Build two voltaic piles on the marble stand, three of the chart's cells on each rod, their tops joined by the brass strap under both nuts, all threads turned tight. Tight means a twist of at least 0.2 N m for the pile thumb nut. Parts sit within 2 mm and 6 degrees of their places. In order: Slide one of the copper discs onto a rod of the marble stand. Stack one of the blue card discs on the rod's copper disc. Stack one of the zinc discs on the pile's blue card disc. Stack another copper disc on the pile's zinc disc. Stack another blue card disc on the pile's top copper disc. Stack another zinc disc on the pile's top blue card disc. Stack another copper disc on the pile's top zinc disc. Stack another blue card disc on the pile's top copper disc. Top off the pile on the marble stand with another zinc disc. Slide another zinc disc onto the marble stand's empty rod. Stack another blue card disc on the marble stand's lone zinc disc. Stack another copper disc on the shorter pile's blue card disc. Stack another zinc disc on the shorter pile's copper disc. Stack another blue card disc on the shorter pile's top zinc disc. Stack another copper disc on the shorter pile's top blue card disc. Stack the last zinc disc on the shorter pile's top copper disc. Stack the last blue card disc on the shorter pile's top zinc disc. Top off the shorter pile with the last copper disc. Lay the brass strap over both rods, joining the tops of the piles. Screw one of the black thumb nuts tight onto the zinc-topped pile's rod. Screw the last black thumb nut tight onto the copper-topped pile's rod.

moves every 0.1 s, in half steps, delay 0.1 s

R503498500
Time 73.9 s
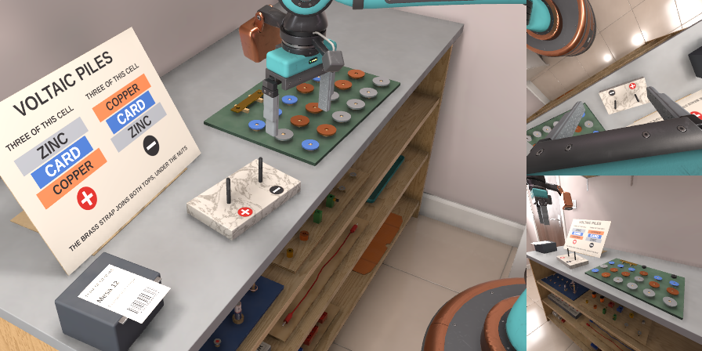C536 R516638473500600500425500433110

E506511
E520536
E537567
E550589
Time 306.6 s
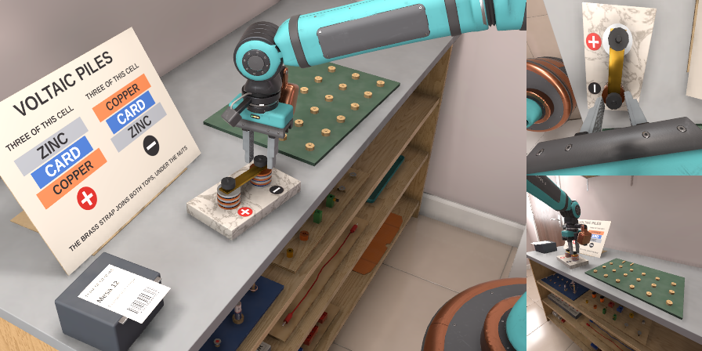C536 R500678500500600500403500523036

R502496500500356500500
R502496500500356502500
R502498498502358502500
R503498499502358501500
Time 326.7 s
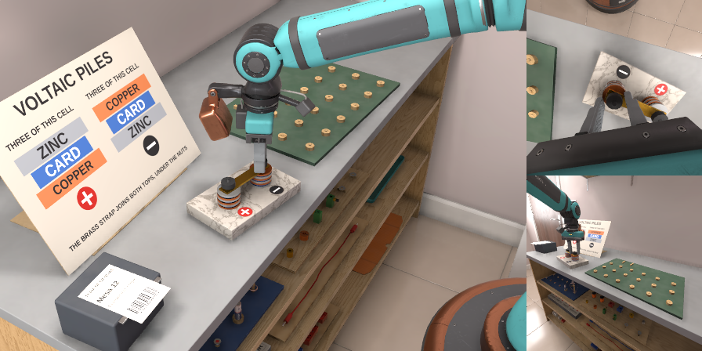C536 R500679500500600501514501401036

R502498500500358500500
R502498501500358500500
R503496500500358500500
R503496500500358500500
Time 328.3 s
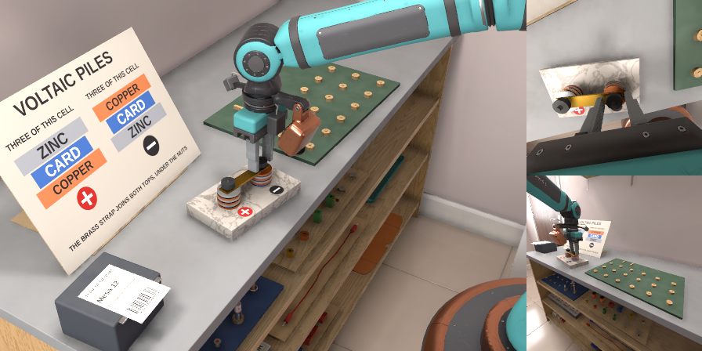C536 R500679500500600500557500582036

hold
R503496501500546500464
R502496499500590500500
R502496499500626500500
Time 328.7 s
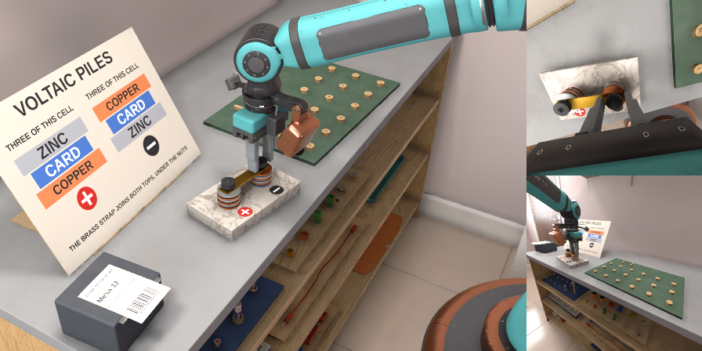C536 R500679500500600500572500569036

R503498500500638500500
R502498501500640500500
R502498501499642502500
R502498500500642502500
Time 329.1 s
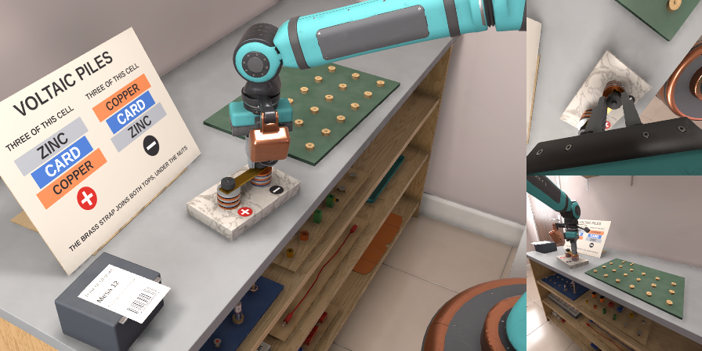C536 R500679500500600500600500497026

R502498500500642502500
R502498500500640502500
R503498501501640502500
R503498500500642503500
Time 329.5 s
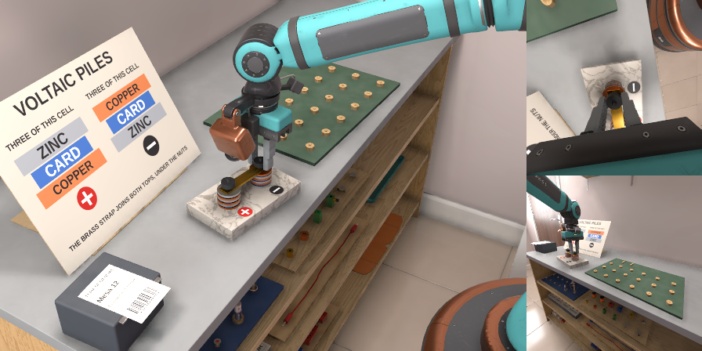C536 R500679500500600500567500426026

R503498500500642503500
R502498501499642502500
R502498501500640500500
R502498500500628500500
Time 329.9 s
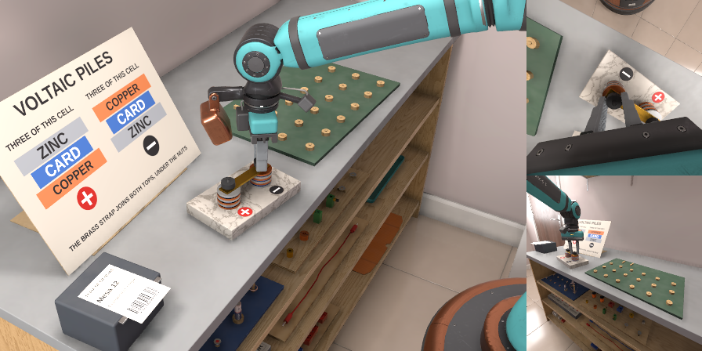C536 R500679500500600500492500400026

R502498500500612500500
R502498499500594500500
R502498499500582500500
R503498501500574500500
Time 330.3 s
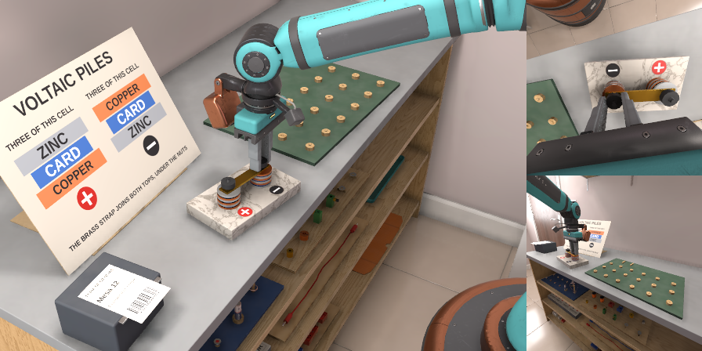C536 R500679500500600500438500422026

R503498500500570500500
R503498500500570500500
R503498500500568500500
R502498501500568500500
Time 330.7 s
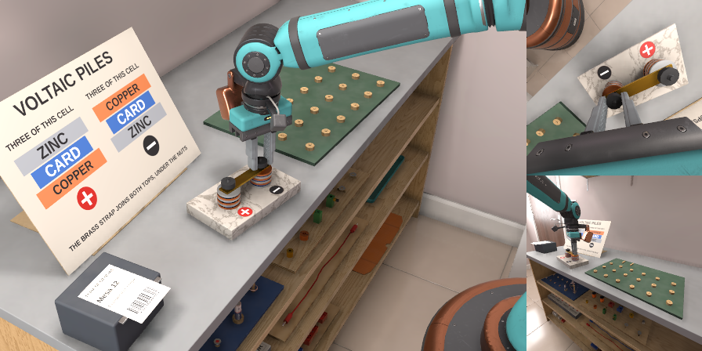C536 R500679500500600500412500453026

R502498501500568500500
R502498501500568500500
R502498501500568500500
R502498500500568500500
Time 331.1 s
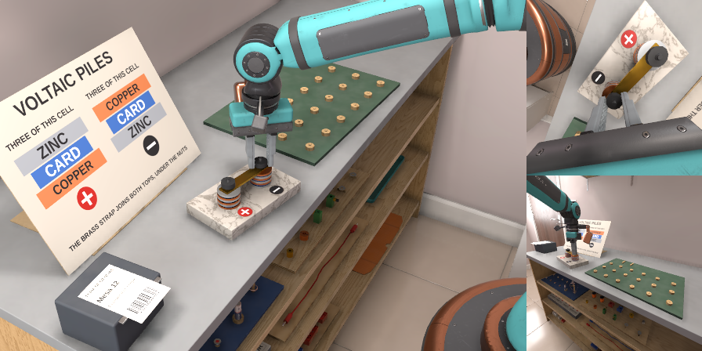C536 R500679500500600500401500490026

R502498500500570500500
R502498500500570500500
R502498500500570500500
R502498500500568500500
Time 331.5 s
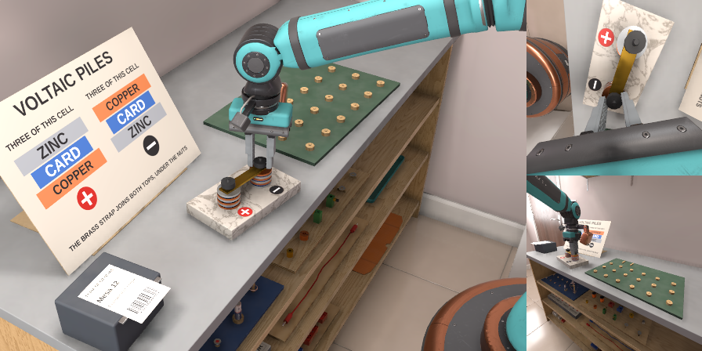C536 R500679500500600500403500525026

R502498499500568500500
R503498501500568500500
R503498501500568500500
R503498501500570500500
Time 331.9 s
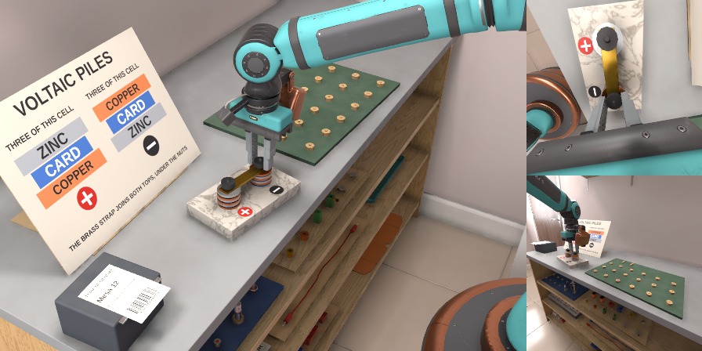C536 R500679500500600500420500560026

R503498500500570500500
R503498500499570501500
R502498501499568502500
R502498501499568502500
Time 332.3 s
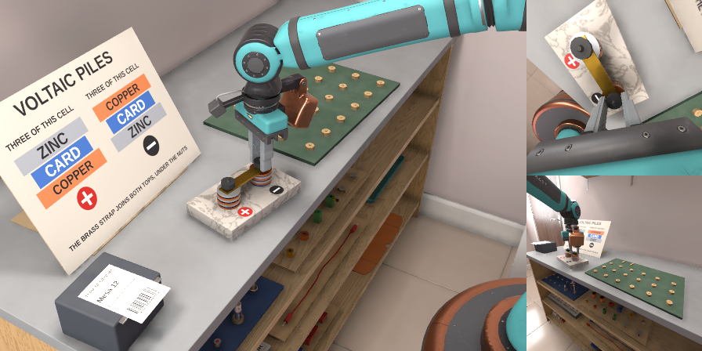C536 R500679500500600500453500588026

R502498501500566500500
R502498501500548500500
hold
hold
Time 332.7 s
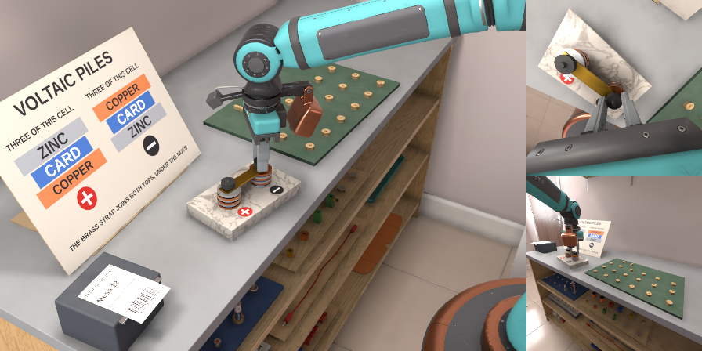C536 R500679500500600500481500598026

hold
hold
R502498500500502500510
hold
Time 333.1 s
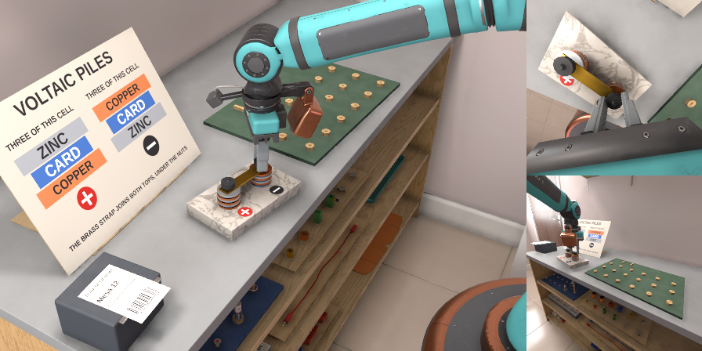C536 R500679500500600500482500598036

hold
hold
R502496498500492500500
R502496498500454500500
R502496500500410500500
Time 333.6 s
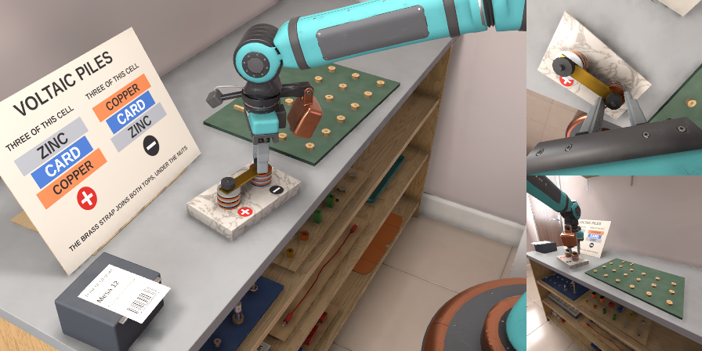C536 R500679500500600500482500598036

R502496500500376500500
R502498501500360500500
R503498499502356501500
R503498500501358501500
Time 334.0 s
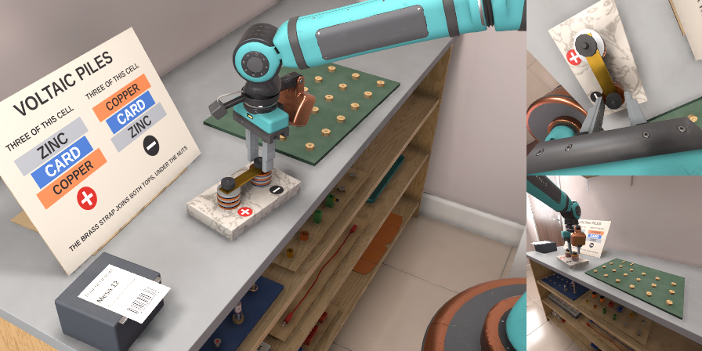C536 R500679500500600500430500572036

R504496499501374502500
R502496499500396500500
R502496500500424500500
R502498500500450500500
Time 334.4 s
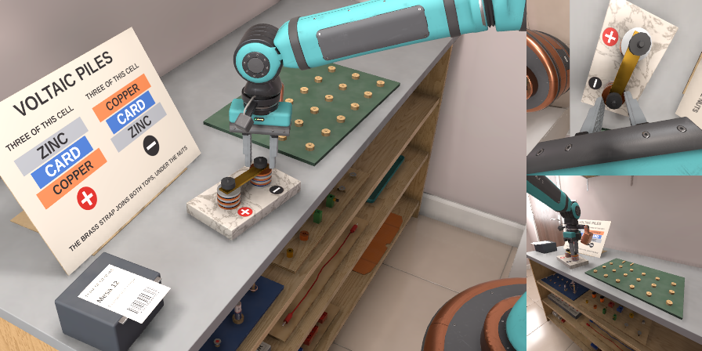C536 R500679500500600500400500505036

R504498500500472502500
R504498500500488502464
hold
hold
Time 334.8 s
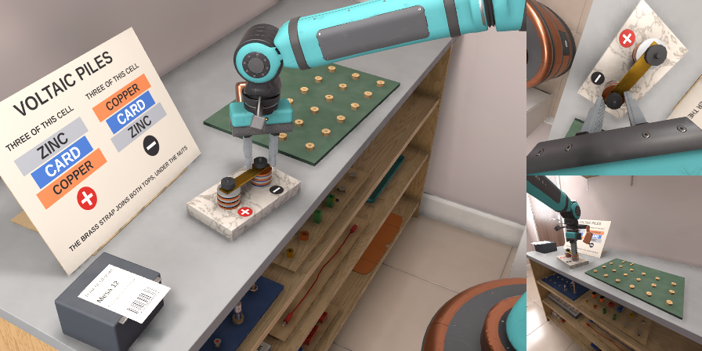C536 R500679500499600500402500483027

hold
R502496500500504500500
R502496500500522500500
R502496500500544500500
R502496500500560500500
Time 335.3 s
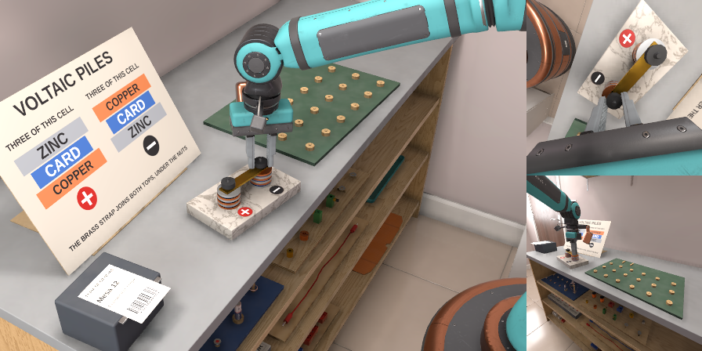C536 R500679500499600500401500488026

R502496500500566500500
R502496500500568500500
R502496500500570500500
R502496500500570500500
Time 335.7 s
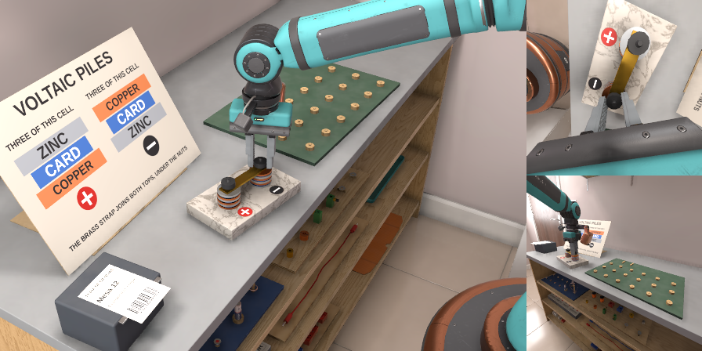C536 R500679500500600500402500519026

R502496499500566500500
R502496499500548500500
hold
hold
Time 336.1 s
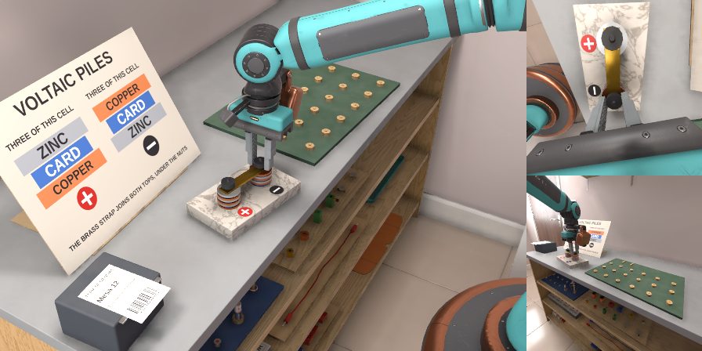C536 R500679500500600500416500554026

hold
hold
R503496501498524501500
R503496501498546501500
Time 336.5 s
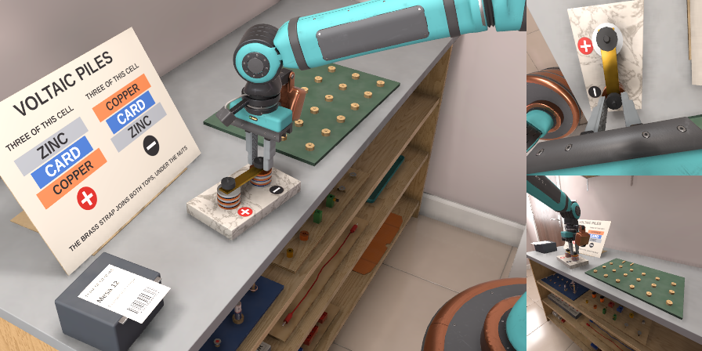C536 R500679500500600500417500556026

R503496500500562500500
R502496499500566500500
R501496499500566500500
R500496500500568500500
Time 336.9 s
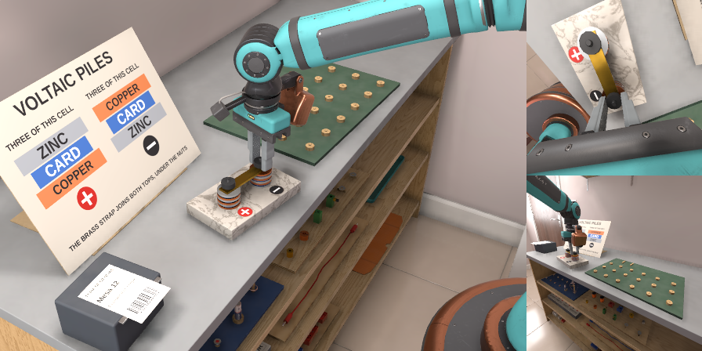C536 R500679500500600500440500580024

R502496501500570500500
R502496501500568500500
R502496501499550502500
hold
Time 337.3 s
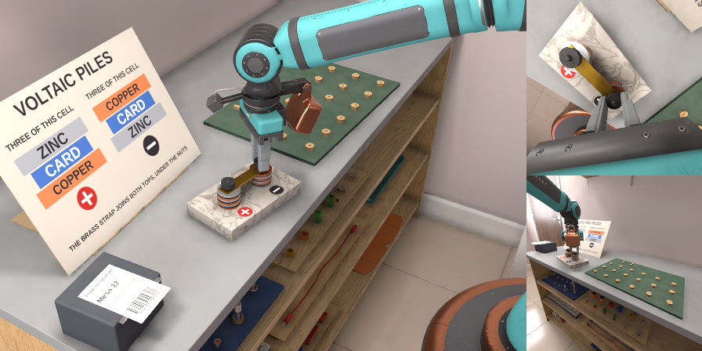C536 R500679500500600500474500596024

hold
hold
hold
R502496500500502500512
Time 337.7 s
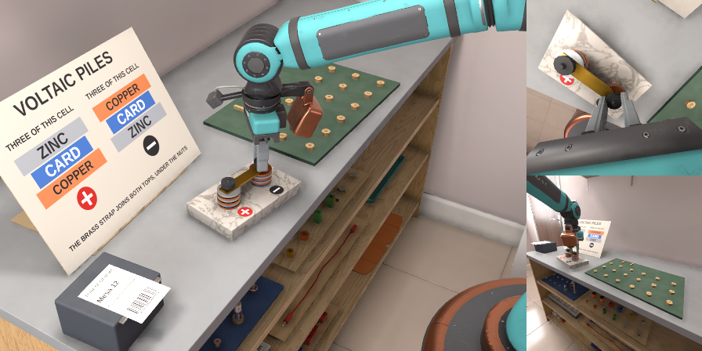C536 R500679500500600500480500598024

hold
hold
hold
hold
hold
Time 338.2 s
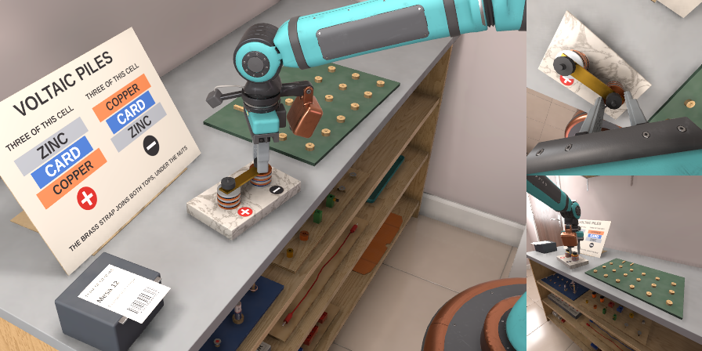C536 R500679500500600500481500598036

R502478498
R502454498
R502414500
R502388500
R502388500
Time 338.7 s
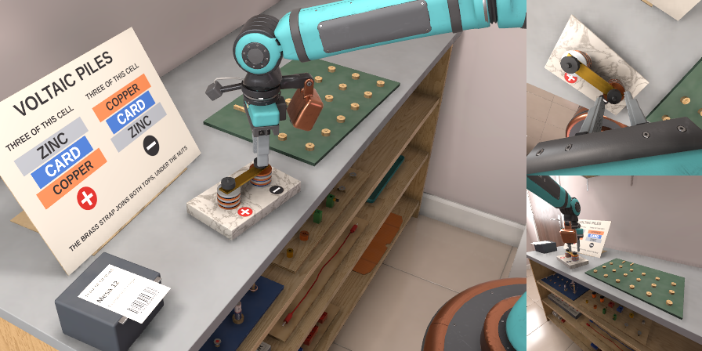C536 R500671500500600500481500598036

R504408499
R504444499
hold
R502490500
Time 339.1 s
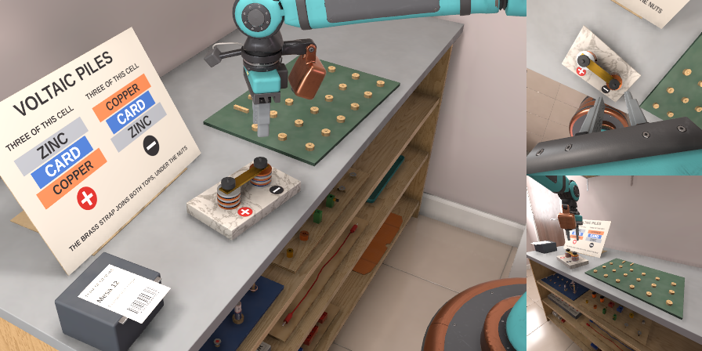C536 R500657500500600500481500598036

R502496500
hold
hold
hold
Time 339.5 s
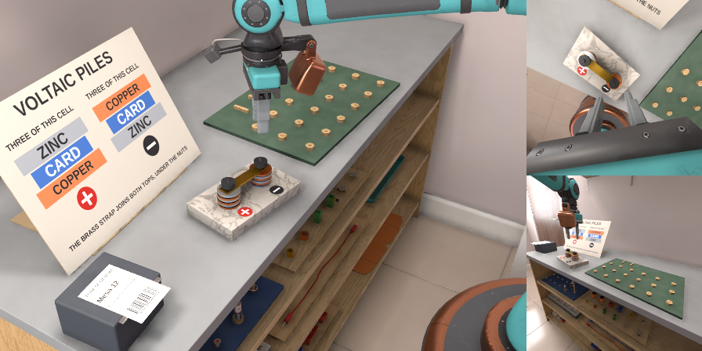C536 R500657500500600500481500598036

hold
hold
hold
hold
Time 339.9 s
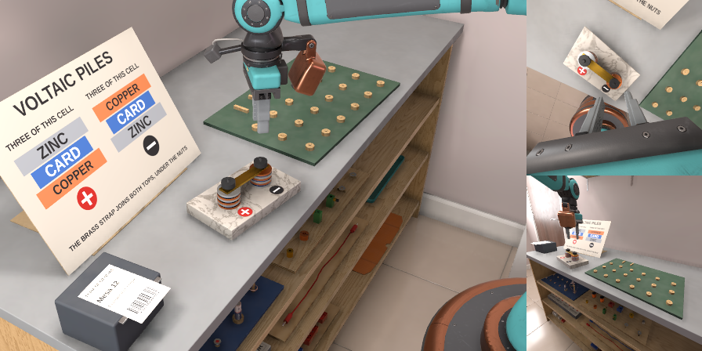C536 R500657500500600500481500598036

done
